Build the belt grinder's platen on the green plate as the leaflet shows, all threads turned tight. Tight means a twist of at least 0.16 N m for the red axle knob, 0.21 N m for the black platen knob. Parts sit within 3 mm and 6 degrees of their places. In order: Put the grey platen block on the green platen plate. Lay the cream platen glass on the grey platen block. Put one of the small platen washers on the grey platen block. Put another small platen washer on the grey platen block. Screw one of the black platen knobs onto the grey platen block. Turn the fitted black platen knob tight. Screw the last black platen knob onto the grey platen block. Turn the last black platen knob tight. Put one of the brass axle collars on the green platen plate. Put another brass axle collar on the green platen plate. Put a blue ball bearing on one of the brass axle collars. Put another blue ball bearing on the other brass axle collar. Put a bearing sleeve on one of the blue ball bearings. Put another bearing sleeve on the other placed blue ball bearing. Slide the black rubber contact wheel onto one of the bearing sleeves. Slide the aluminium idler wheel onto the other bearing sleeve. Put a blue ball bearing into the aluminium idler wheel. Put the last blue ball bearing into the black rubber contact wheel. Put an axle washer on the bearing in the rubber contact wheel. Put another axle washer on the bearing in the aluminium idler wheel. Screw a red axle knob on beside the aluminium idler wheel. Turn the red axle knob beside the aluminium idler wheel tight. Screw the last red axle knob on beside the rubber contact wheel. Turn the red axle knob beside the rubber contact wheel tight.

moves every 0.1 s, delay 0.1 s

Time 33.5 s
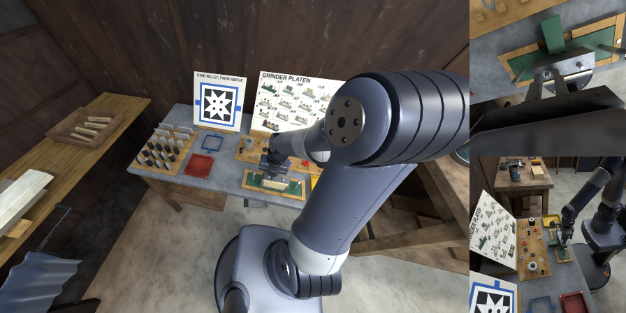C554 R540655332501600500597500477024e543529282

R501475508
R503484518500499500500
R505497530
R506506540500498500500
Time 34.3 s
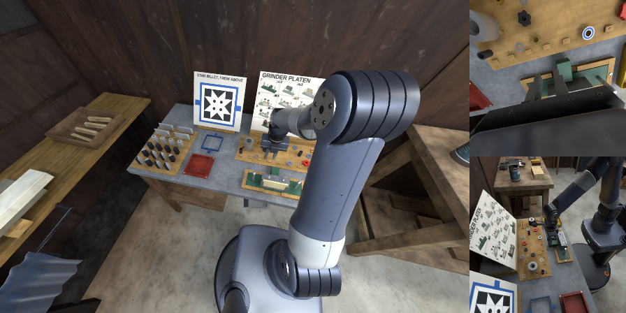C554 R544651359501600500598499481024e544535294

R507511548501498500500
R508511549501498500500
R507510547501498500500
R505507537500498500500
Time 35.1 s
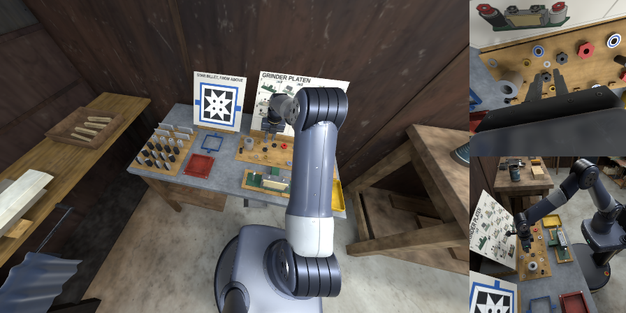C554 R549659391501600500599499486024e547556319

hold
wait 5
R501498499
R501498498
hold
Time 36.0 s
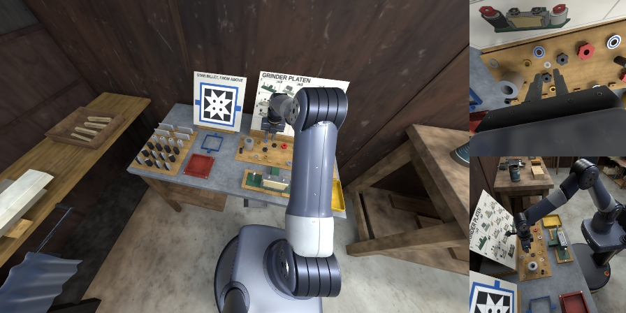C554 R549659391501600500599499486024e547556319

R500499499
hold
R500500499
R500507499
R500515499
R500525499
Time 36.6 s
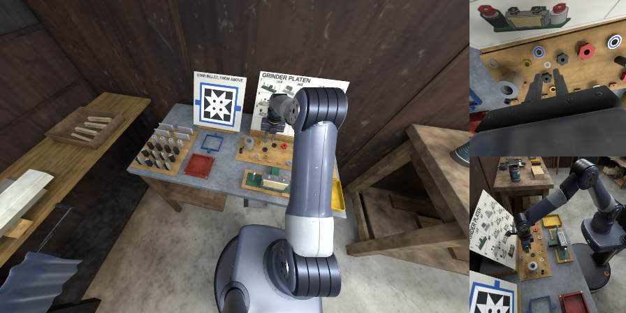C554 R549660391501600500599499486024e547556319

R500531499
R500526499
R500515498
R500507498
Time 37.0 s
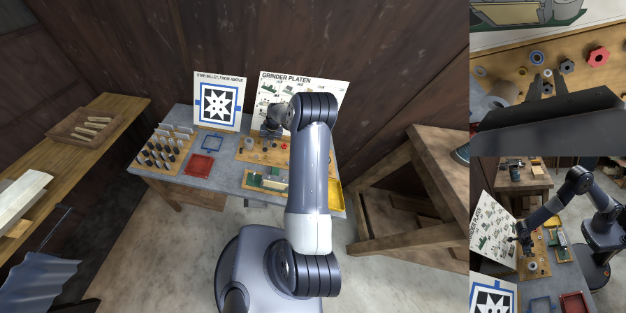C554 R549672391501600500599499486024e547562324

hold
hold
R501499499500500500484
hold
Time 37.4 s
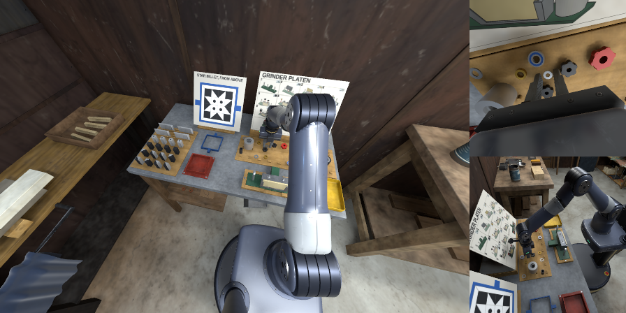C554 R548674391501600500599499486024e546562324

hold
hold
R500498499
R500492499
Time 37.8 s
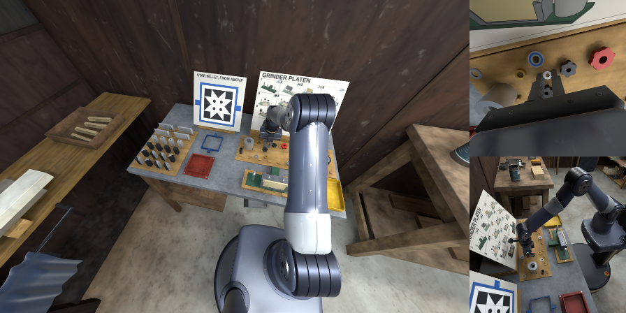C554 R549674391501600500599499486017e547562324

R500484498
R501475494
R502471487
R504475475
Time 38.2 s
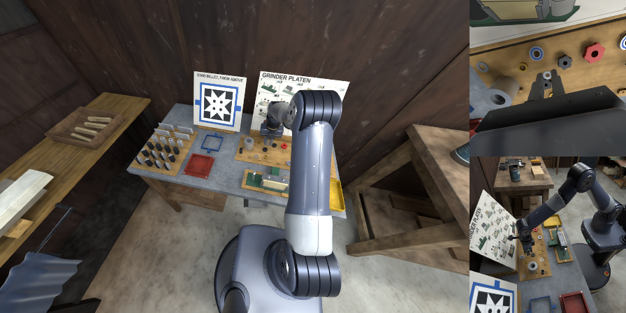C554 R549664388501600500599499486017e547556319

R505483464
R506487456
R507486451
R507485450
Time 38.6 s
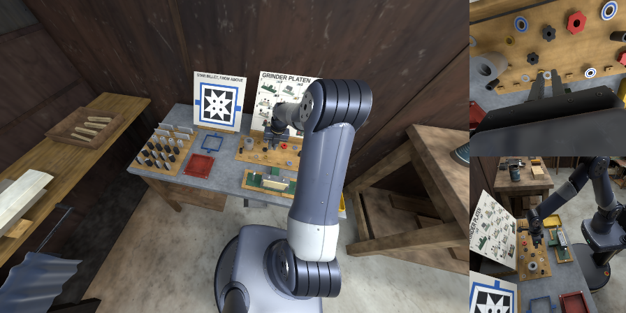C554 R551657370501600500599499486017e548543306

R506485449
R506487450
R507486448
R507486449
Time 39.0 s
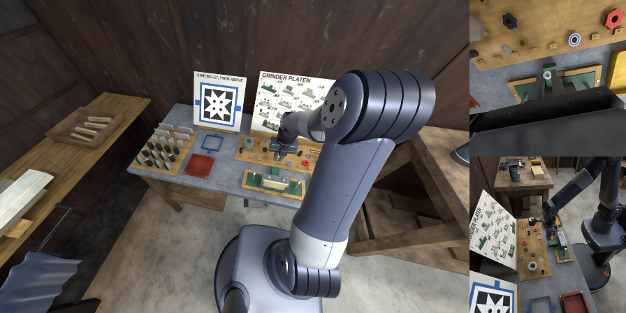C554 R554651348501600501599500486017e548532288

R506487452
R505489461
R504492472
R503496484
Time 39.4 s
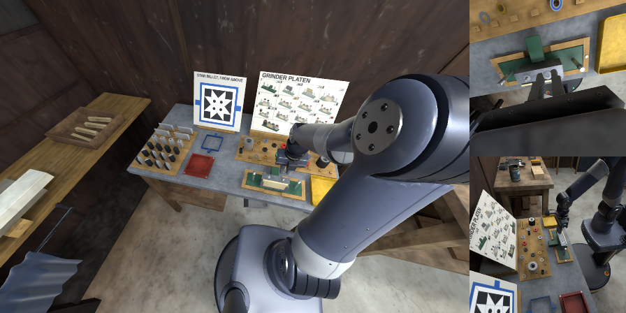C554 R555647332501600501599500486017e548527275

R501498493
R500499498
hold
hold
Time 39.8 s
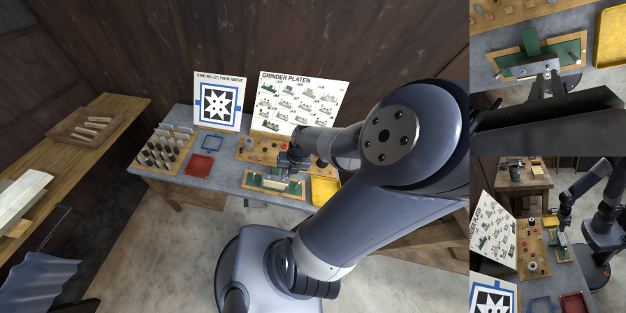C554 R556646329501600500599499486017e548526271

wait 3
R501500500
hold
hold
R500500500
hold
hold
R501505499
R501511499
R500514499
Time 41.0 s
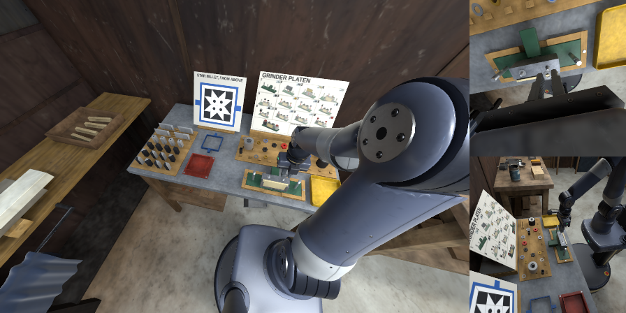C554 R556649329501600500599499486017e548527274

R500515499
R500512499
R501508500
hold
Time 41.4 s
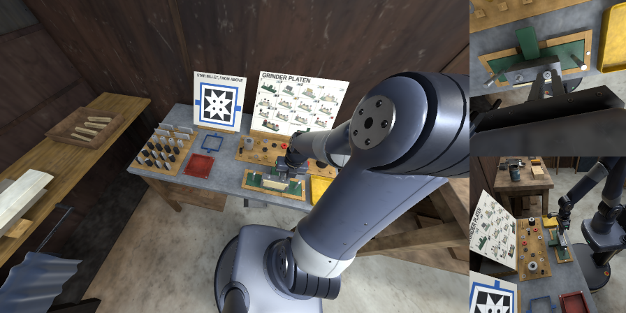C554 R556654329501600500599499486017e549528277

R500501500
hold
hold
R500505500
R500510500501500500510
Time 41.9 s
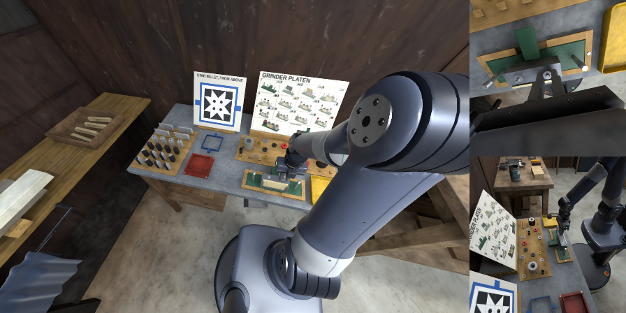C554 R556655329501600500599499486017e549529279

R500508500501500501508
hold
hold
R501499499
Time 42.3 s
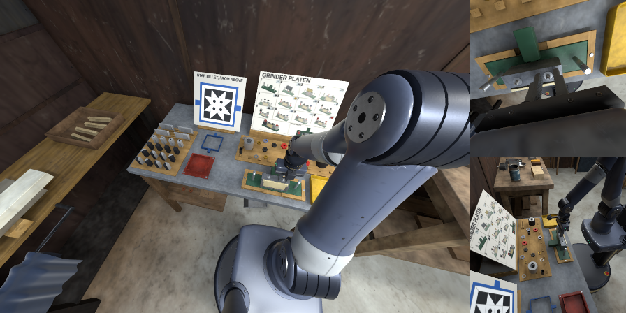C554 R556657329500600501599500486025e549529281

R501492499
R500483500500500500510
R499475504500499500500
R498475511500496500500
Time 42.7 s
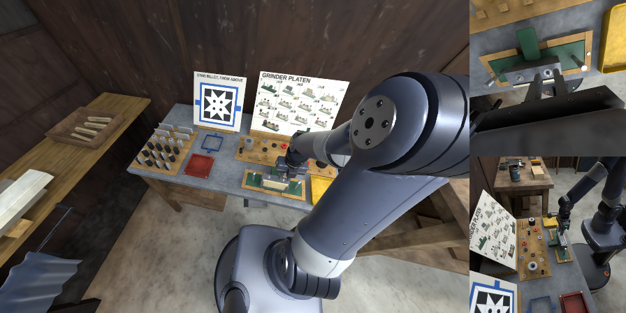C554 R556651330500600501599500486034e549527275

R495486525500492500500
R492501539500488500500
R490509547499486500500
R489511551500484500500
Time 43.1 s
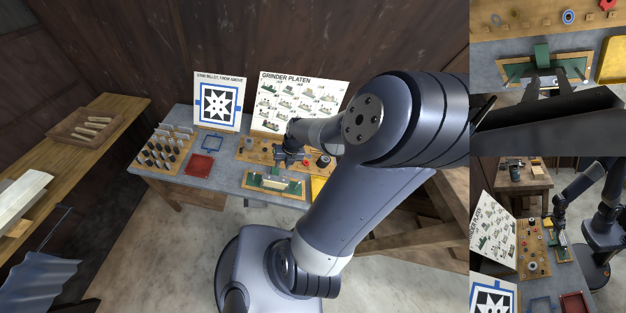C554 R553648343500600500600500500035e548529280

R489513552501484500500
R489513552501484500500
R489513552500484500500
R490513550500484500500
